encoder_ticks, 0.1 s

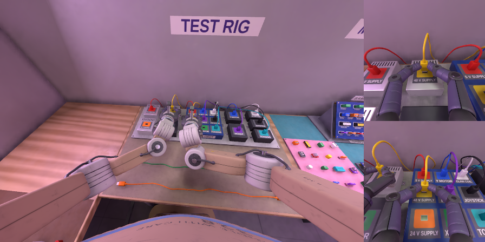R joints 46 -3 -86 74 69 -69 112, 553 -56 884, 88 -11 -45, -12 -99 1, 10, tips 0 -13 145, 0 13 146. L joints 39 0 -65 69 39 -42 119, 617 57 882, 94 -7 -33, -7 -100 -1, 10, tips 0 13 145, 0 -13 146. Torso joints 482. Base. Head 0 48. Camera 102 0 1350, 67 0 -75, 0 -100 0
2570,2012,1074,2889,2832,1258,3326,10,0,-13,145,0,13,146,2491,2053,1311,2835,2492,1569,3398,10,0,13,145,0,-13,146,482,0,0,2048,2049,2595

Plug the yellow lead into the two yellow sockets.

2556,2012,1085,2879,2810,1278,3342,0,0,5,136,0,-15,131,2486,2048,1313,2814,2487,1587,3406,0,0,-4,137,0,14,131,482,0,0,2048,2049,2595
